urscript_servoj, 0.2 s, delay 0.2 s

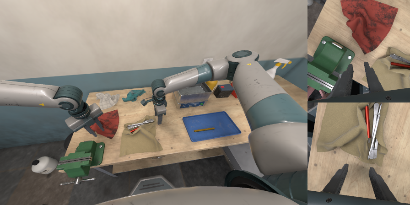R joints 91 27 -110 116 82 -73 -7, 500 -90 1001, 0 -1 -100, 99 12 -1, 60. L joints 109 51 -124 137 -96 68 -56, 425 250 1061, 0 1 -100, 65 -76 -1, 32. Torso joints 855. Base. Head -8 48. Camera 134 -10 1578, 66 -9 -75, -14 -99 0
servoj([1.5915, 0.4765, -1.9154, 2.0324, 1.4342, -1.2719, -0.1184]) # right
rq_move(136) # right
servoj([1.9081, 0.8825, -2.1710, 2.3842, -1.6692, 1.1933, -0.9820]) # left
rq_move(192) # left
set_torso([0.855])
set_base([0.000, 0.000, 0.0000])
set_head([-0.1401, 0.8391])

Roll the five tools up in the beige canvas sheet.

servoj([1.5822, 0.2917, -1.8878, 1.8766, 1.4756, -1.2702, -0.1282]) # right
servoj([1.9107, 0.8838, -2.1697, 2.3852, -1.6660, 1.1940, -0.9833]) # left
set_torso([0.854])
set_base([0.000, 0.000, 0.0001])
